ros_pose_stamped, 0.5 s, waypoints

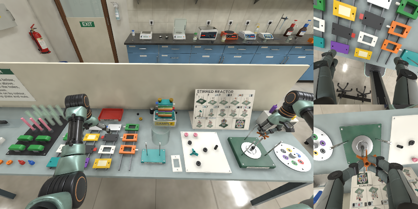R 414 -686 209, 1 5 -100, 26 97 5, 7, tips 0 -12 144, 12 12 146, -12 12 146. L 602 217 203, 0 0 -100, 0 -100 0, 126, tips 0 75 145, 12 -74 147, -12 -74 147. Base. Head -12 42. Camera 135 -21 795, 72 -16 -67, -21 -98 0
right_pose: {position: {x: 0.4137, y: -0.6864, z: 0.2095}, orientation: {x: 0.129, y: 0.991, z: 0.027, w: 0.003}}
right_gripper: {position: 0.0073}
right_thumb: {thumb_x: 0.0000, thumb_y: -0.0124, thumb_z: 0.1445}
right_index: {index_x: 0.0115, index_y: 0.0121, index_z: 0.1458}
right_middle: {middle_x: -0.0115, middle_y: 0.0119, middle_z: 0.1458}
left_pose: {position: {x: 0.6024, y: 0.2170, z: 0.2031}, orientation: {x: 1.000, y: 0.000, z: 0.002, w: 0.001}}
left_gripper: {position: 0.1261}
left_thumb: {thumb_x: 0.0000, thumb_y: 0.0751, thumb_z: 0.1454}
left_index: {index_x: 0.0115, index_y: -0.0741, index_z: 0.1465}
left_middle: {middle_x: -0.0115, middle_y: -0.0741, middle_z: 0.1465}
base: {forward: 0.0000, left: 0.0000, turn_left: 0.000}
head: {pan: -0.216, tilt: 0.737}

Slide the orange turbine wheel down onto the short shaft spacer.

right_pose: {position: {x: 0.4057, y: -0.6947, z: 0.2027}, orientation: {x: 0.119, y: 0.992, z: 0.028, w: 0.002}}
right_gripper: {position: 0.0000}
right_thumb: {thumb_x: 0.0000, thumb_y: -0.0065, thumb_z: 0.1422}
right_index: {index_x: 0.0115, index_y: 0.0079, index_z: 0.1441}
right_middle: {middle_x: -0.0115, middle_y: 0.0079, middle_z: 0.1441}
left_pose: {position: {x: 0.6029, y: 0.2171, z: 0.2028}, orientation: {x: 1.000, y: 0.000, z: 0.002, w: 0.001}}
base: {forward: 0.0001, left: 0.0001, turn_left: 0.000}
